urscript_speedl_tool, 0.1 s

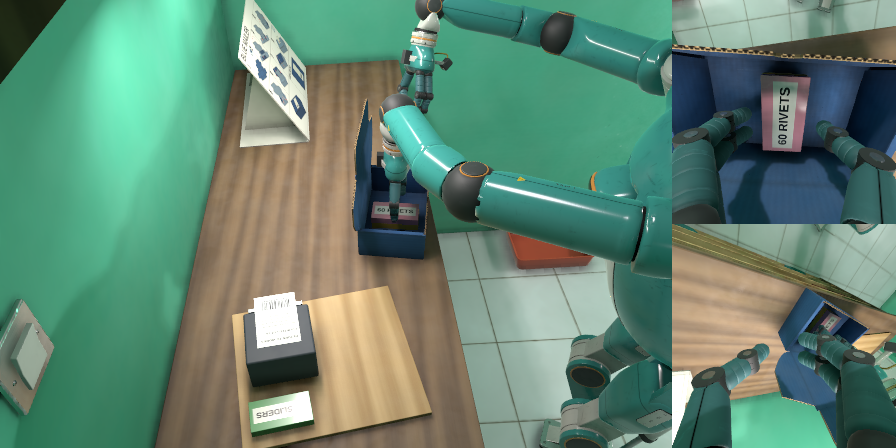R 132 738 1183, -22 89 -41, 41 -30 -86, 32, tips 0 -25 145, 12 24 146, -12 23 147. L 86 846 978, 0 100 1, -15 1 -99, 71, tips 0 45 145, 12 -44 147, -12 -43 147. Base. Camera 907, -4 68 73, 100 6 0

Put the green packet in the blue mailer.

speedl(in_tool([0.000, 0.000, 0.000, 0.00, 0.00, 0.00]), a=5) # right
rq_move(191) # right
set_thumb([0.000, 0.000, 0.000]) # right
set_index([0.000, 0.000, 0.000]) # right
set_middle([0.000, 0.000, 0.000]) # right
speedl(in_tool([0.038, 0.098, -0.176, 0.00, 0.00, 0.00]), a=5) # left
rq_move(44) # left
set_thumb([0.000, 0.087, 0.000]) # left
set_index([0.000, -0.072, 0.000]) # left
set_middle([0.000, -0.072, 0.000]) # left
set_base([0.000, 0.000, 0.00])
